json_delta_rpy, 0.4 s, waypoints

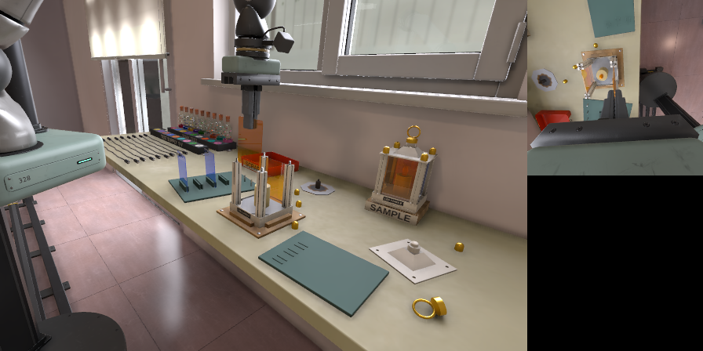R 542 149 963, 0 0 -100, -53 -85 0, 1. Base. Camera 715 -400 1052, -23 91 -33, 96 26 5

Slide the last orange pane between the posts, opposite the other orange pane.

{"arm": {"position": {"x": 0.4, "y": 0.1, "z": -44.2}, "rotation": {"roll": 0.0, "pitch": -0.1, "yaw": 0.0}, "grip": 0.02}, "base": {"forward": -0.1, "left": 0.1, "turn_left": 0.0}}
